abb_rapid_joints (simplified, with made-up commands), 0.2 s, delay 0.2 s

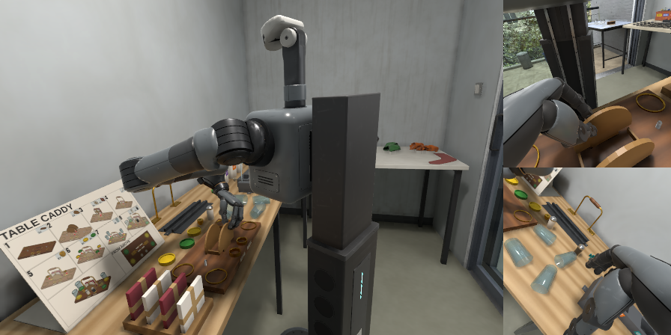R joints -15 66 25 130 90 -77 -19, 439 -348 235, 0 0 -100, 71 71 0, 96, tips 17 -12 122, 29 106 124, 6 107 125, -18 107 121. L joints 59 49 -77 120 114 -96 -65, 273 117 94, -24 44 -87, 92 38 -6, 0, tips 17 -39 124, 24 -55 124, 6 -54 125, -13 -52 121. Torso joints 685. Base. Camera -411 613 545, 71 -65 -27, -69 -72 -6
T_ROB_R: MoveAbsJ [-14.5,66.1,24.8,130.1,89.9,-76.5,-18.6], v10, fine, tool0;
T_ROB_R: g_MoveTo 96.0;
T_ROB_R: Set_thumb [16.6,-12.4,122.0];
T_ROB_R: Set_index [29.0,105.5,123.7];
T_ROB_R: Set_middle [5.6,106.8,125.0];
T_ROB_R: Set_ring [-18.0,107.2,120.8];
T_ROB_L: MoveAbsJ [59.2,48.6,-77.4,120.1,114.3,-96.1,-65.2], v10, fine, tool0;
T_ROB_L: g_MoveTo 0.0;
T_ROB_L: Set_thumb [17.2,-38.6,123.5];
T_ROB_L: Set_index [24.2,-55.3,124.3];
T_ROB_L: Set_middle [5.6,-53.8,124.6];
T_ROB_L: Set_ring [-13.0,-52.0,121.4];
Set_torso [684.5];
Set_base [0.0,0.0,0.0];

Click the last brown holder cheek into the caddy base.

T_ROB_R: MoveAbsJ [-14.1,66.4,24.4,129.9,89.8,-76.4,-18.4], v10, fine, tool0;
T_ROB_R: Set_thumb [16.7,-12.2,122.0];
T_ROB_R: Set_index [28.6,106.0,123.4];
T_ROB_R: Set_middle [5.6,106.9,125.0];
T_ROB_R: Set_ring [-18.2,107.4,120.8];
T_ROB_L: MoveAbsJ [58.1,47.7,-78.6,118.6,112.3,-95.6,-66.4], v30, fine, tool0;
T_ROB_L: Set_thumb [22.6,-74.6,104.5];
T_ROB_L: Set_index [22.3,-33.9,113.8];
T_ROB_L: Set_middle [5.6,-43.6,119.5];
T_ROB_L: Set_ring [-13.0,-47.1,119.3];
Set_base [-0.1,0.0,0.0];
